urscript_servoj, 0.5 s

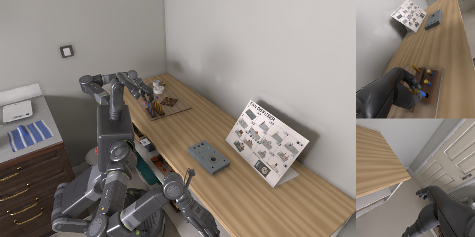R joints 119 112 -73 114 -109 96 -140, 298 -603 183, 0 0 -100, 70 -72 0, 96, tips 15 -12 123, 21 106 124, 4 106 125, -13 107 122, -28 104 102. L joints 90 123 -74 121 121 -62 -39, 286 462 93, 0 0 -100, -84 54 0, 6, tips 16 -36 124, 24 -55 125, 7 -57 125, -10 -40 61, -21 -40 55. Torso joints 167. Base. Camera 90 -1040 1033, 22 78 -59, 96 -28 -1
servoj([2.0739, 1.9498, -1.2775, 1.9896, -1.9079, 1.6794, -2.4498]) # right
rq_move(0) # right
set_thumb([0.015, -0.012, 0.123]) # right
set_index([0.021, 0.106, 0.124]) # right
set_middle([0.004, 0.106, 0.125]) # right
set_ring([-0.013, 0.107, 0.122]) # right
set_little([-0.028, 0.104, 0.102]) # right
servoj([1.5695, 2.1451, -1.2981, 2.1176, 2.1041, -1.0830, -0.6743]) # left
rq_move(240) # left
set_thumb([0.016, -0.036, 0.124]) # left
set_index([0.024, -0.055, 0.125]) # left
set_middle([0.007, -0.057, 0.125]) # left
set_ring([-0.010, -0.040, 0.061]) # left
set_little([-0.021, -0.040, 0.055]) # left
set_torso([0.167])
set_base([0.000, 0.000, 0.0000])

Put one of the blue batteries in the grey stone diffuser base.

servoj([2.0745, 1.9478, -1.2752, 1.9881, -1.9074, 1.6815, -2.4502]) # right
servoj([1.5422, 1.9700, -1.0036, 2.1401, 2.1491, -1.2443, -0.5181]) # left
rq_move(255) # left
set_thumb([0.016, -0.045, 0.121]) # left
set_index([0.023, -0.051, 0.124]) # left
set_middle([0.006, -0.052, 0.123]) # left
set_ring([-0.010, -0.041, 0.057]) # left
set_little([-0.021, -0.040, 0.052]) # left
set_base([0.000, 0.000, 0.0002])
